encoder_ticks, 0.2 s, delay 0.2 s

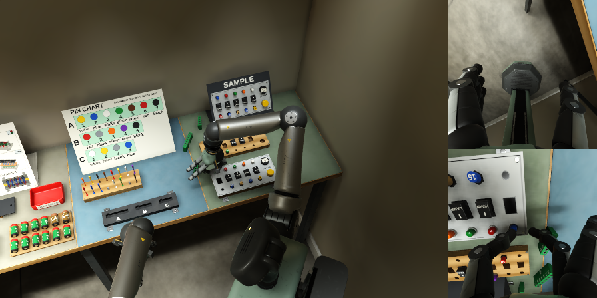R joints -11 125 4 115 -64 26 86, 423 -459 912, 3 1 -100, 76 64 3, 20, tips 0 -19 143, 23 103 129, 0 19 147, -23 100 132. L joints 127 12 -112 101 -70 33 -92, 482 23 947, 0 0 -100, 0 -100 0, 126, tips 0 76 145, 23 -74 147, 0 -74 147, -23 -74 147. Torso joints 595. Base. Camera 4 425 2385, 23 -55 -80, -92 -38 0
1922,3467,2094,3358,1317,2344,3031,20,0,-19,143,23,103,129,0,19,147,-23,100,132,3496,2187,774,3202,1255,2424,1002,126,0,76,145,23,-74,147,0,-74,147,-23,-74,147,595,0,0,2048

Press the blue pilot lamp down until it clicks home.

1917,3451,2086,3358,1330,2333,3027,23,0,-22,147,23,103,129,0,19,147,-23,104,128,3497,2183,773,3194,1254,2429,997,126,0,76,145,23,-74,147,0,-74,147,-23,-74,147,593,0,0,2048
